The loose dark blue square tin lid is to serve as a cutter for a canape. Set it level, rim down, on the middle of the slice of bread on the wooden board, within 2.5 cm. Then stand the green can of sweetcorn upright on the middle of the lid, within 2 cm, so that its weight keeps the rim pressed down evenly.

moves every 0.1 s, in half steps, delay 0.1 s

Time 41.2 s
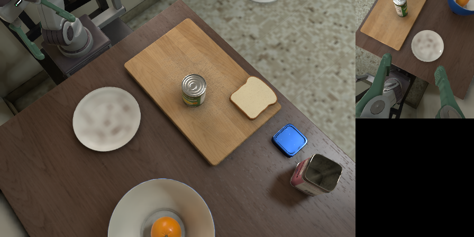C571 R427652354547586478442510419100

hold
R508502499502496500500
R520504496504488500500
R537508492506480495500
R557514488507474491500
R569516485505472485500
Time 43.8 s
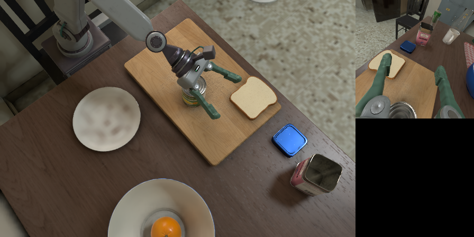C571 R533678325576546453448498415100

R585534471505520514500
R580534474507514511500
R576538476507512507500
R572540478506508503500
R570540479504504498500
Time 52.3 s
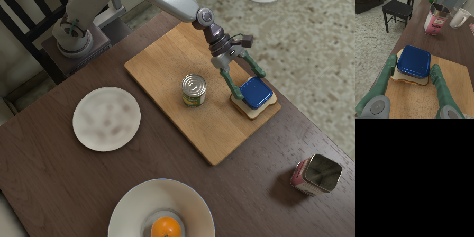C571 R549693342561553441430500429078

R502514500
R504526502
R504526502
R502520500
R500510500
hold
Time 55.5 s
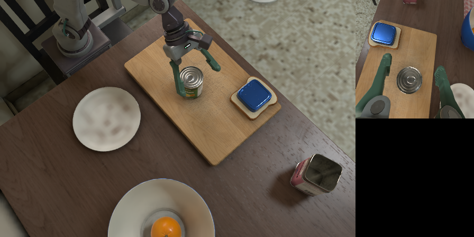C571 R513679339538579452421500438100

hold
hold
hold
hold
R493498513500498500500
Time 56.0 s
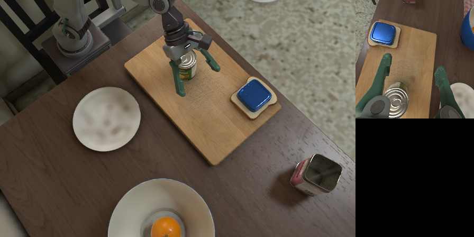C571 R513680339537579451421500439100

R487496529500494500500
R480496540502490500500
R478500544502490502500
R482504536502492502500
R489506525
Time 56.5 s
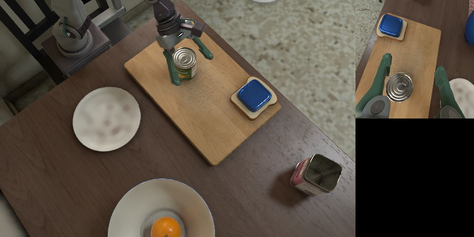C571 R508679348540579455425500433100

R493506515500498500500
R499504506500498500500
hold
hold
R498500500
hold
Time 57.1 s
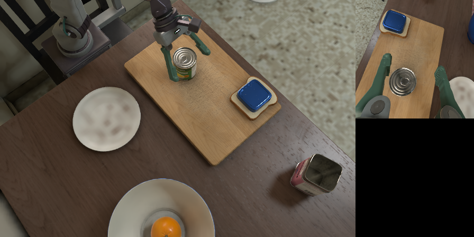C571 R507680350541580456427500432100

hold
hold
R494510519500494500500
R488524537500488500500
R488546543500482500500
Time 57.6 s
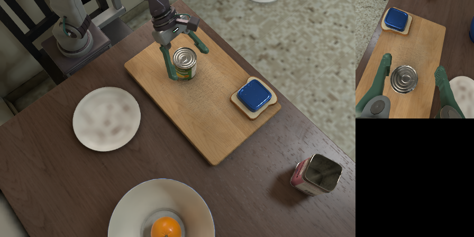C571 R506682353543580457429500430100

R490564541502480502500
R493560525502488502500
R497544508
R500524502500498500500
R500508500
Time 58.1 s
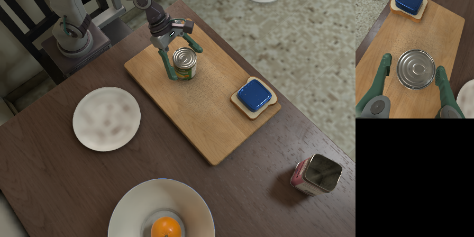C571 R505695360546580462437500423100

hold
R500500500500500500460
R500500500500500500460
R500500500500500500460
R500500500500500500471
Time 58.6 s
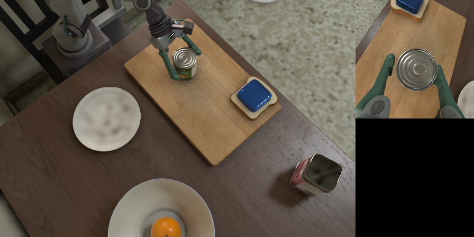C571 R505696360547580462437500422079

hold
hold
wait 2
R504478498
R512458495500502500500
R533444487500504500500
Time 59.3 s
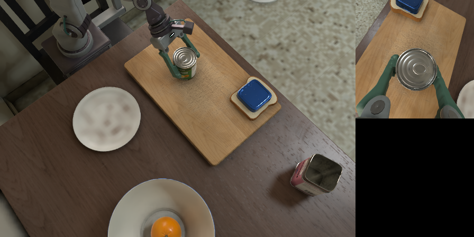C571 R505694360547580462437500422070

R554440476500504500500
R571454467500506500500
R584474459500508498500
R590486459498508498500
R590492459498508498500
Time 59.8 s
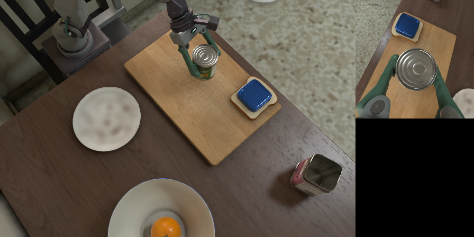C571 R520682353544581461433500426070

R586496459498508496500
R580498462500506496500
R573502466500506498500
R567504469498506498500
R556504474498504498500
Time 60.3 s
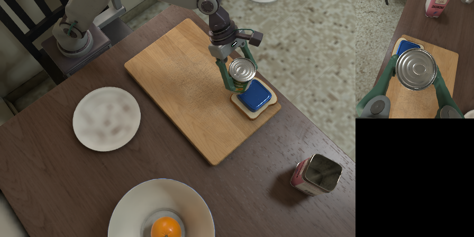C571 R543683342541581458428500430070

R544506479
R529504487
R517502494
R508498497
R504498498
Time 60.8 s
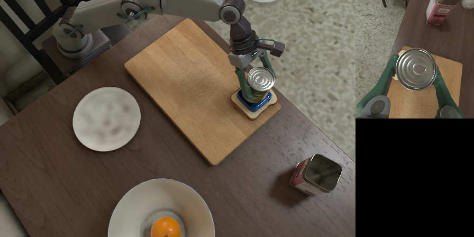C571 R553685337541580456427500432070

hold
hold
hold
R502506504
R503516506
R500518504
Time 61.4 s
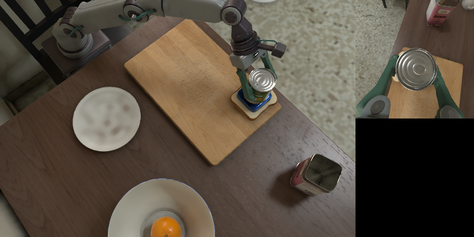C571 R553686337541580456427500432070

R500514502
hold
R500500500
hold
hold
R500502500500500500530
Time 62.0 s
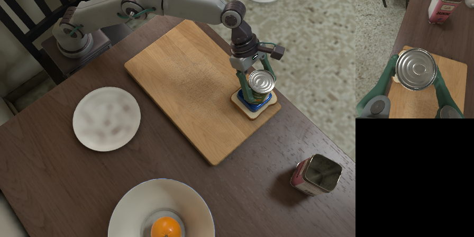C571 R554689338541580456427500432070

hold
hold
hold
hold
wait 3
R493484507
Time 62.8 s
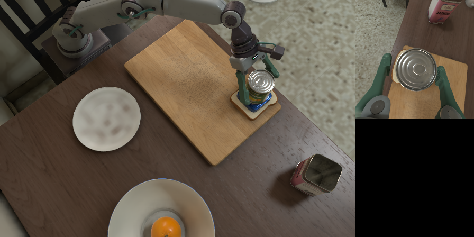C571 R554689338541580456427500432100

R485466514
R478444522
R471432529
R469426533
R473428531
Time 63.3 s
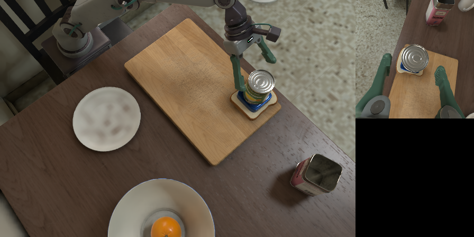C571 R548676343541580456427500432100

R478444522
R484462516
R493480509
hold
hold
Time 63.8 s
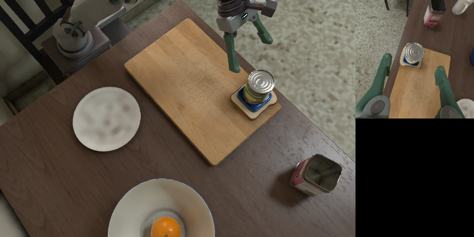C571 R544664348541580456427500432100

hold
hold
hold
hold
hold
